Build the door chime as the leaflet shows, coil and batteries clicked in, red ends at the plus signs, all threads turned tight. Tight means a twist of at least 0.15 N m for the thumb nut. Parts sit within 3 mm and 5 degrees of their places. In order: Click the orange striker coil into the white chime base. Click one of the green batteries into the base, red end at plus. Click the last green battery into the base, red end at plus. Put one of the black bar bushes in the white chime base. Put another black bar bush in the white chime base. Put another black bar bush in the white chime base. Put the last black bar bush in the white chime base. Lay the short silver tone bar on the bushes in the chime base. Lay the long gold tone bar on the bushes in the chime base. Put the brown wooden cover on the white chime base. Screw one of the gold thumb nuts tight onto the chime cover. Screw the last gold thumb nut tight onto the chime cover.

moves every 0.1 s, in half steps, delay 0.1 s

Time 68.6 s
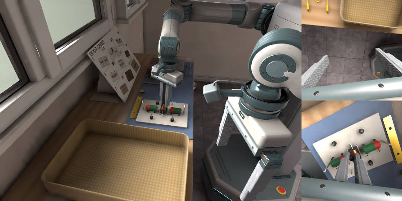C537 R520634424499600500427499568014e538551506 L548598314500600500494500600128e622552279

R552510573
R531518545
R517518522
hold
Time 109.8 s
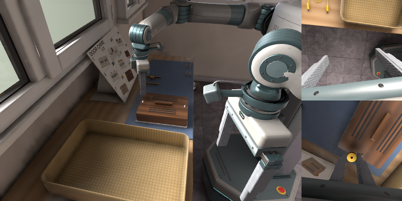C537 R492627429500600500525500403025e537554501 L548598314500600500494500600128e622552279

R503514482
hold
hold
R502498501
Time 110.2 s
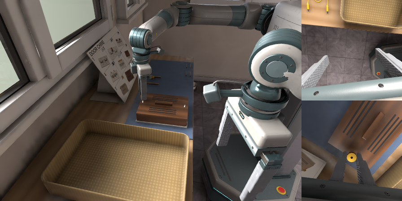C537 R492629426500600500528500404025e537556498 L547598314500600500494500600128e622552279

hold
hold
R502502501
R502506501
R502512501
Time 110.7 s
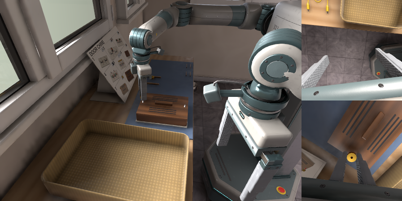C537 R492629426500600500528500404025e537556498 L548598314500600500494500600128e622552279

R501516502
R501520502
R501522502
R502516501
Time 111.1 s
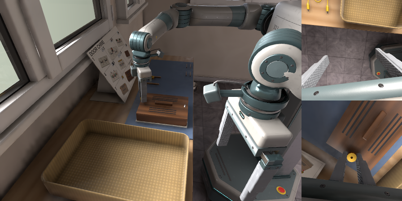C537 R492632426500600500528500404025e537558498 L547598314500600500494500600128e622552279

hold
R502502501
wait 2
R502502501500544500500
R502502501500588500500
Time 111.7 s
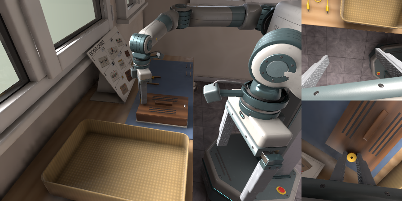C537 R492633426500600500524500403025e537559498 L548598314500600500494500600128e622552279

R502500501500626500500
R502500501500638500500
R502500501500644500500
R502500501500644500500
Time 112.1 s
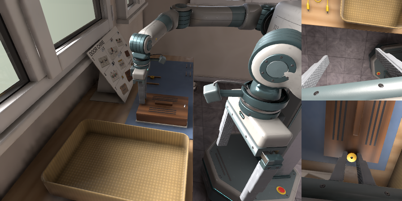C537 R492633426500600500455500411025e537558498 L547598314500600500494500600128e622552279

R502500501500644500500e500494492
R502500501500644500500
R501500502500644500500
R501500502500644500500
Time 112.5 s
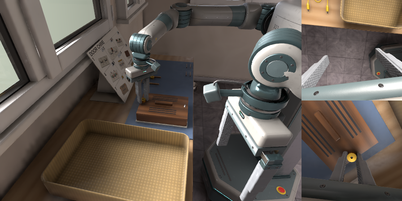C537 R492633426500600500404500471025e537557498 L548598314500600500494500600128e622551279

R501500502500644500500
R501500502500644500500
R501500502500644500500
R501500502500644500500e502488491
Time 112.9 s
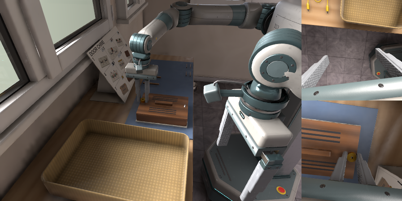C537 R492633426500600500412500548025e537556498 L548598314500600500494500600128e622551279

R501500502500644500500
R501500502500642500500
R501500502500642500500
R501498504500642500500
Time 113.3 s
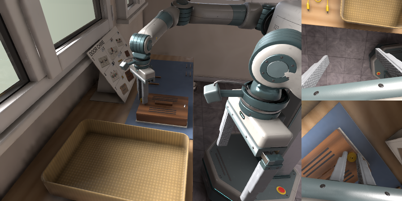C537 R492634426500600500464500593025e538553497 L548598314500600500494500600128e622552279

R501498504500644500500
R503498503500644500500
R503498503500644500500
R503498503500644500500
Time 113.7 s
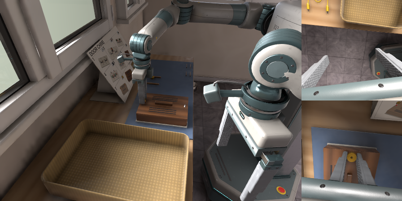C537 R492634426500600500551500586025e538552497 L547598314500600500494500600128e622552279

R502498501500644500500
R502498501500644500500
R502498501500642500500
R503498503500636500500
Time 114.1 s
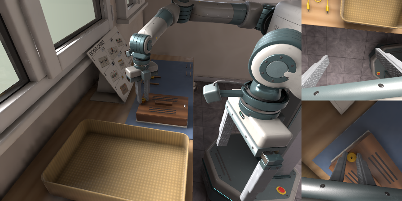C537 R492634426500600500597500524025e538550496 L547598314500600500494500600128e622552279

R503498503500598500500
R503498503500556500500
hold
hold
